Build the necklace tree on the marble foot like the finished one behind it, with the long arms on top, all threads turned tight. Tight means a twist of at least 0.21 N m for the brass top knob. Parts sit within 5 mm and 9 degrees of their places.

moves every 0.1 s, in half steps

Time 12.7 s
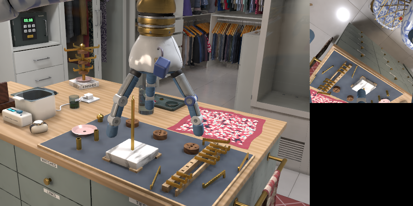C520 R502553382499600500409499542142t500418647i571541647m429541647e425512374

Rt500501500i499499500m501499500
Rt500503500i498499499m502499499
Rt500521506
Rt500530507i497498500m503498500
Rt500530505i495497500m505497500
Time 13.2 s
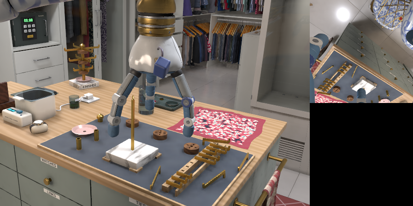C520 R502553382499600500409499542126t500442653i567539646m433539646e425512374

Rt500534500
Rt500534496
Rt500534492
Rt500532487
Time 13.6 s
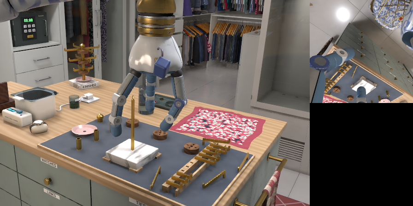C520 R502553382499600500409499542092t500484648i563536646m437536646e425512374

Rt500531481
Rt500528476
Rt500523477
Rt500515485
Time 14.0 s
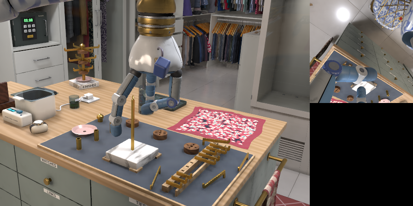C520 R502553382499600500409499542094t500519621i563536646m437536646e425512374

hold
R500494500
R500482500t500500497e500484500
R500468500t500500496e500466500
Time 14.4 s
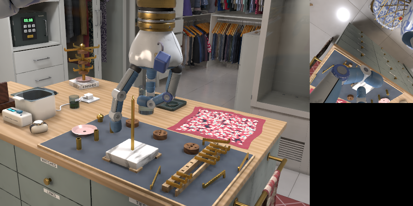C520 R502550382499600500409499542097t500524615i563536646m437536646e425511374

R500456500e500458500
R500450500t500500496e502460499
R500452500t500500496e503460497
R500458500e501460498
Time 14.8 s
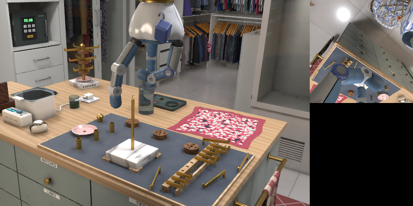C520 R502539382499600500409499542098t500524610i563536646m437536646e425502373

R500462500e500460500
R500462500e499460502
R500462500e500460500
R500466500t500500501e498460501
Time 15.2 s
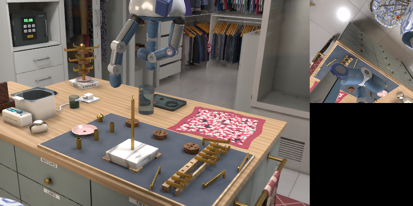C520 R502531382499600500409499542098t500524609i563536646m437536646e425493373

R500478500e495464503
Rt500500501
Rt500500502
hold
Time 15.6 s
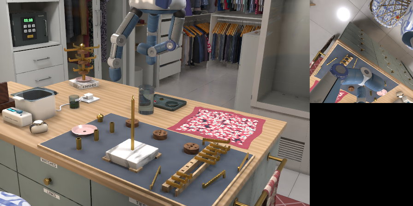C520 R502529382499600500409499542098t500524612i563536646m437536646e425489374

hold
Rt500500498
Rt500499497 B502500499
B507501497
B514501494
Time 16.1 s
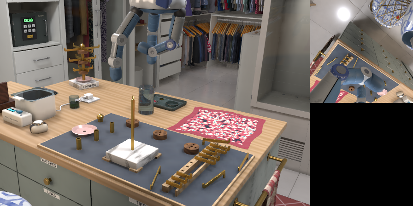C520 R502529382499600500409499542097t500523609i563536646m437536646e425489375

Rt500500499 B522501490
B530502487
B536503485
Rt500500501 B541503483
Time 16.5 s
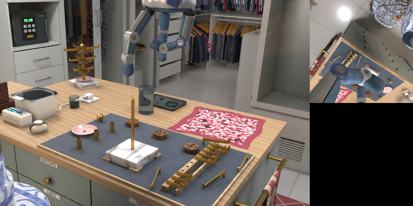C520 R507529390499600500411499545097t500524608i563536646m437536646e430489386

B543503481
Rt500500502 B545503480
R500500500 B545503481
Rt500500502 B543502482
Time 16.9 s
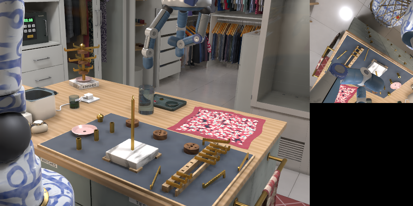C520 R516529403499600500414499551097t500524610i563536646m437536646e439489403

Rt500500502 B539502483
Rt500500501 B535502484
Rt500500497 B530502487
B523502490
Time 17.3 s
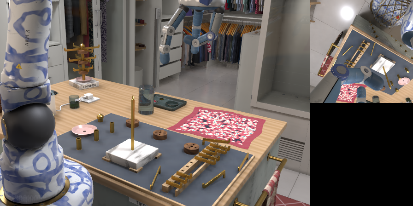C520 R524529412499600500416499555097t500524611i563536646m437536646e446489415

B515501494
B507501497
hold
hold
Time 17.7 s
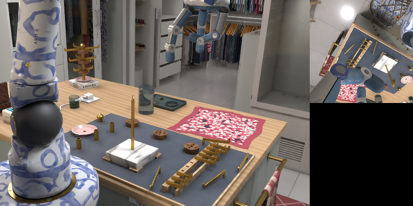C520 R526529415499600500417499556097t500524609i563536646m437536646e448489419

hold
Rt500500501
hold
Rt500500501
Rt500500501
Rt500500502
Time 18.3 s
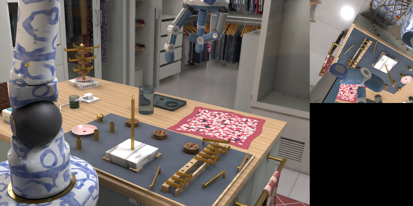C520 R526529415499600500417499556097t500524610i563536646m437536646e448489419

Rt500500502
R499500502t500500499
R490510514
R474524530501498502500t500499498
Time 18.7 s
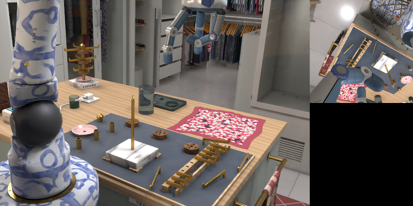C520 R524531417499600500417499556097t500524610i563536646m437536646e447488421

R454542553t500499498
R443556570501498504500t500500497
R434560578501496504500t500500498
R434562580503496505500e438514579
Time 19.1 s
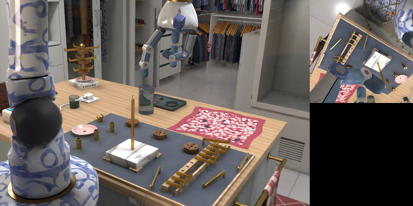C520 R511543432496600501416496553097t500523607i563536646m437536646e435489436

R434562580503498505500e438518571
R434564580503498505500e440520559
R434564580503496505500t500500501e441522549
R434562578503496505500e444524539
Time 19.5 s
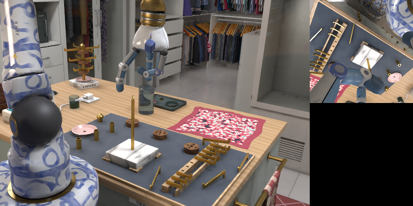C520 R497558450493600502415493552097t500523607i563536646m437536646e421493450

R434562578505496506500t500500501e444526531
R434562580505496506500t500501502e446526525
R435562583503498505500e452524521
R437562583503498505500e458522514
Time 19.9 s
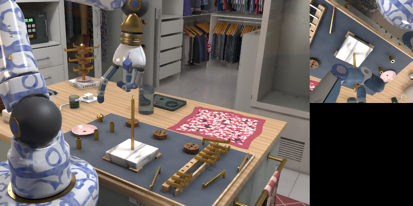C520 R482572468490599504414490550098t500524610i563536646m437536646e409499457

R440564586505496506500t500499498e467518513
R446562588505496506500t500499498e478516512
R451562592505496504500t500499498e487514515
R452562594505496504500t500500498e494514521
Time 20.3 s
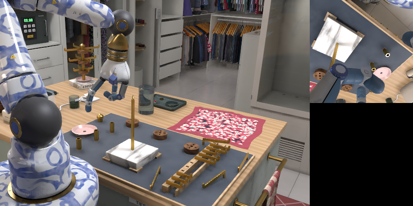C520 R470586487487599505413486547097t500523607i563536646m437536646e403504461

R454562595505498506500t500500499e498516529
R456562597506498506500e502522536
R457562598507496504500e500528540
R456562597505496504500t500500501e497534545
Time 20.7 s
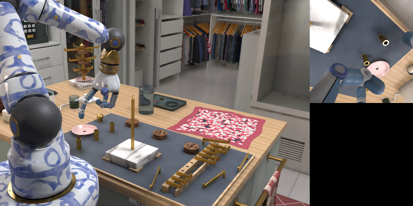C520 R460601508484598506412483545097t500523607i563536646m437536646e403509469

R456562597505496504500e498540547
R455562599507498504500t500500501e498544547
R456560597506498506500t500500501e498548547
R456560597506496506500t500500502
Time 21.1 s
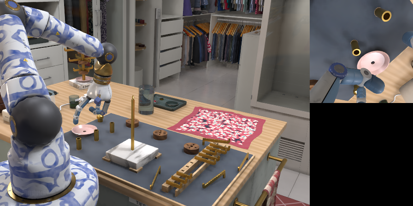C520 R451615529480598508412479543097t500523608i563536646m437536646e401520480

R457558592
R460552582505498504500
R472544556505498504500t500500498
R489536528
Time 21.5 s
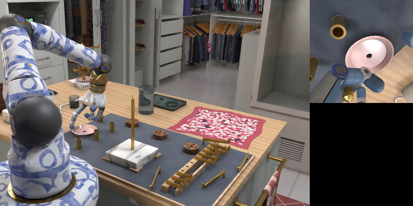C520 R444627543478597509412477541097t500523608i563536646m437536646e402531489

R496520511t500500497
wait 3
Rt500500501
hold
Rt500500501
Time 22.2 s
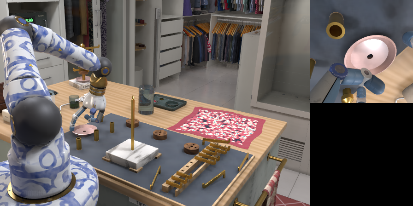C520 R444628544478597510412476541097t500523607i563536646m437536646e402532490

R500498500t500500501
Rt500500502
Rt500500502
Rt500500502
hold
R502504501t500500498
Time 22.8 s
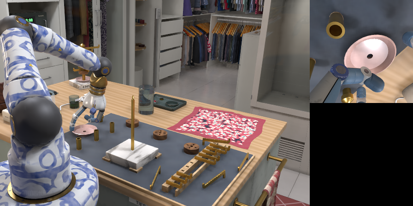C520 R444628544478597510412476541097t500523610i563536646m437536646e402532490

R508514500
R510524501
R506528500t500500498
R501526498t500500499
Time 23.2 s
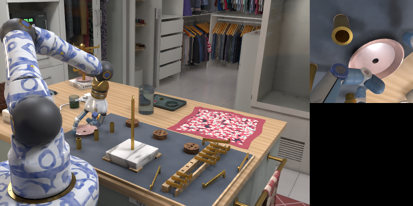C520 R445633544478597510412476541097t500523607i563536646m437536646e403535492

hold
Rt500500501
R502500501
Rt500500501
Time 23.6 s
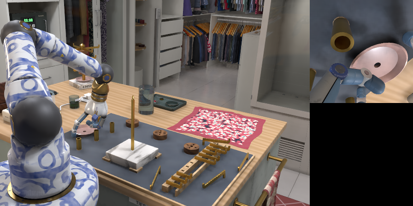C520 R445635544478597510412476541097t500524607i563536646m437536646e403535492

Rt500500501i491495501m509495501
Rt500500502i486492503m514492503
Ri486492502m514492502
Rt500500502i486492501m511493501
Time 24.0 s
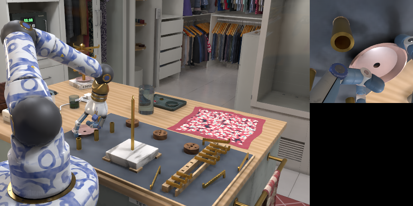C520 R445635544478597510412476541083t500524609i555530648m446530648e403535492

Ri486493501m514493501
Rt500500498i486495501
Ri487497501m515497501
Ri487499501m514498501
Rt500499499
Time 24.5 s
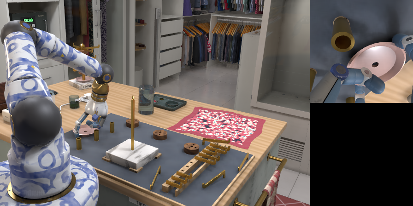C520 R445634544478597510412476541080t500523607i554528648m446528648e403535492

Ri487498501
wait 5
R500502500
hold
hold
hold
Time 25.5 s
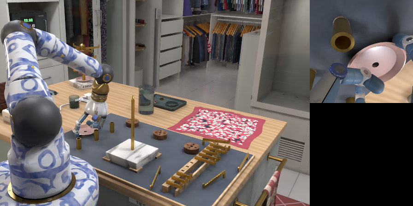C520 R445635544478597510412476541080t500523607i554528648m447528648e403535493

R501478498
R503452497
R515430484
R533418468
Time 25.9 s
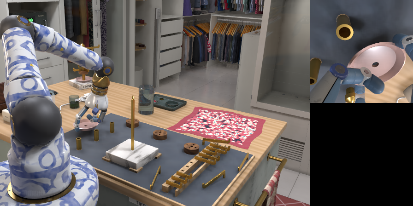C520 R447626543478597510412476541080t500523607i554528648m447528649e404530489

R549412454500498500500
R562412442
R565412436e528450471
R567412437e528456471
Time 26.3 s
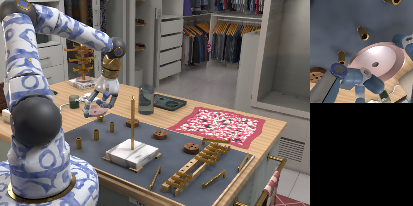C520 R459606531478597511412476540080t500523607i554528648m447528649e409518482

R567412437e532456470
R567412437e537458469
R567412437e537460469
R567412437e540464472
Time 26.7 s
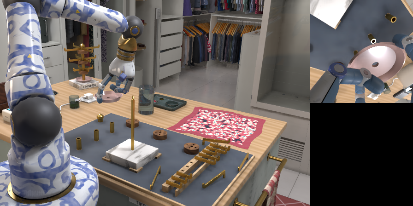C520 R473587517478597511412475540080t500523607i554528648m447528649e416508475

R570416434e544468474
R574426430e547474477
R574458430e548482486
R567492437e547490496
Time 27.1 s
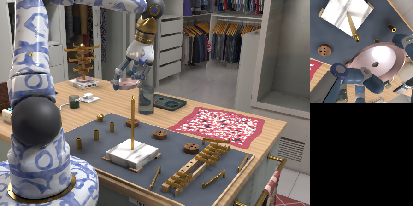C520 R489573502478597511412475540080t500523607i554528648m447528649e426502470

R544516457
R520528481
R506520495
hold
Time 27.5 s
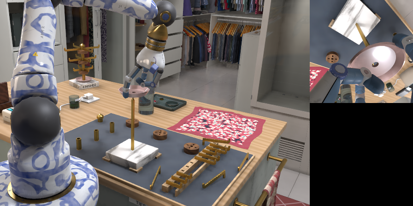C520 R495577496477597510412475540080t500523607i554528648m447528649e431502471

hold
hold
R498502499501500502500
R497506497501500504500
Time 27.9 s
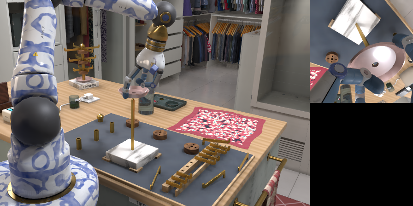C520 R495577496477597510412474540080t500523607i554528648m447528649e431502471

R497510497
R498514499
R498514501
R500510500
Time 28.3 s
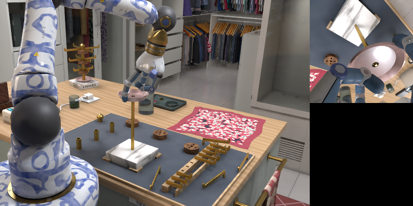C520 R494580496476596510412474540080t500523607i554528648m447528649e432503472

R500506500
hold
hold
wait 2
R500502500
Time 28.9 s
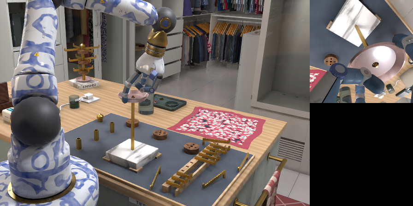C520 R494581496476597510412474540080t500523607i554528648m447528649e432503472

R500504500
R500506500
R501508498
R500498500
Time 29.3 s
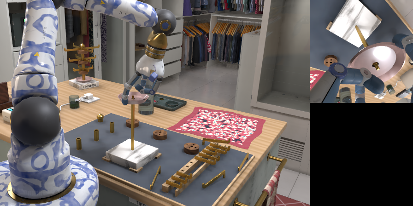C520 R494583496476597510412474540080t500523607i554528648m447528649e432503472

R500494500
hold
hold
R500500500
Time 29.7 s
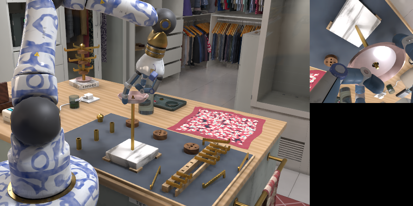C520 R494582496476597510412474540080t500523607i554528648m447528649e432503472

hold
hold
R500498500502500501500
R498496499
R499498498
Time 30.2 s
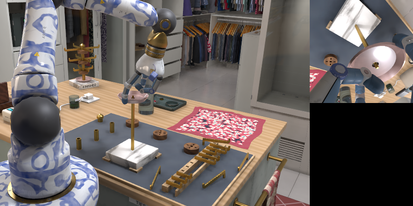C520 R494582496476596511412473540080t500523607i554528648m447528649e432503472

R500504500
R500506500
R500508500
hold
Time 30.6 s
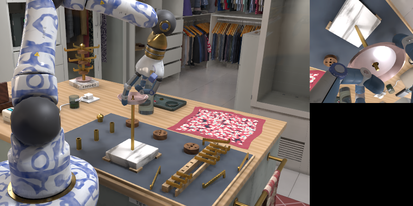C520 R494583496476596511412473540080t500523607i554528648m447528649e432503472

hold
hold
R500522500
R500544500
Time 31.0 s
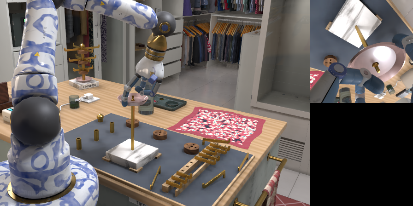C520 R494585496476596511412473540080t500523607i554528648m447528649e432503473

R500556500
R500562500
R500566500
R500566500e512526531
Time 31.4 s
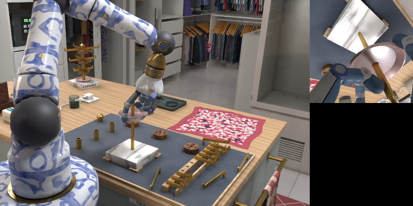C520 R494599496476596511412473540080t500523607i554528648m447527649e435507478

R500564500e512528531
R500564500e517526528
R500564500e517526526
R500566500e517528526
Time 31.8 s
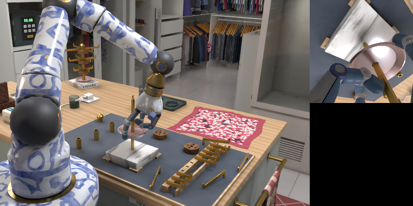C520 R494614496476596511412473540080t500523607i554528648m447527649e438513484

R500562500e517530526
R500554500
R500540500
R501526498
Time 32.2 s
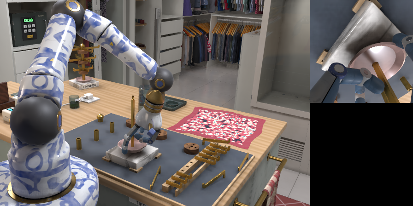C520 R494626496476596511412473540080t500523607i554527648m447527649e442519489

R500512500
hold
hold
hold
Rt500500499i506504500m494504500
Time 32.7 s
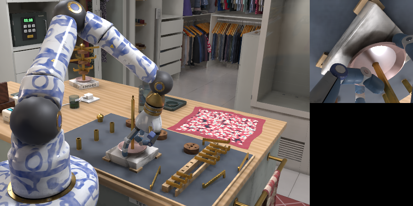C520 R494627496476596511412474540080t500523607i554527648m447527649e442520490

Ri508505499m492505499
Ri509506498m490506498
Ri508505499m492505499
Ri504504499m495504499
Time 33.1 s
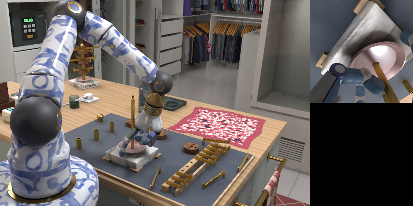C520 R494627496476596511412474540096t500523606i565534647m437534648e442520490

Ri500503500m499503500
Rt500501501m501502499
Ri498501499
Rt500501501
Rt500500502
Rt500500502
Rt500500502
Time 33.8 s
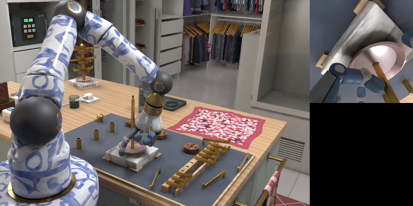C520 R494627496476596511412474540096t500523609i563536646m437536647e442520490

R501496498
R506480495t500500498
R510464495
R512462495
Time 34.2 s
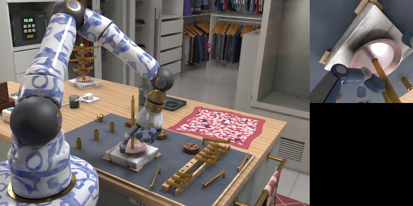C520 R495623496476596511412474540097t500524608i563536646m437536647e442518488

R510470495t500499499
R505484497
hold
R502498501
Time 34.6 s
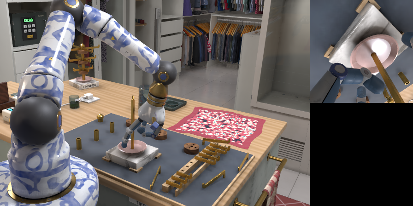C520 R496619495476596511412474540096t500523607i563536646m437536647e442516487

Rt500501500
Rt500501501
hold
R505492497t500472532i494497500m505497500
R514476494t500455539i490494500m510494500
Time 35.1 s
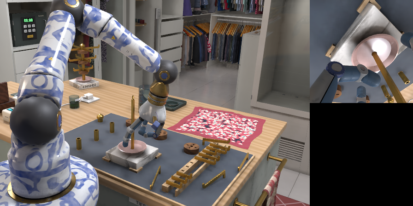C520 R497618495476596511412474540084t500511626i560535646m440535647e442516487

R532468504i489493500m510494500
R555472525499504498500i489493500m510494500
R570484551495506494500i489494500m510494500
R576494573495508494500t500470502i489494500m511494500
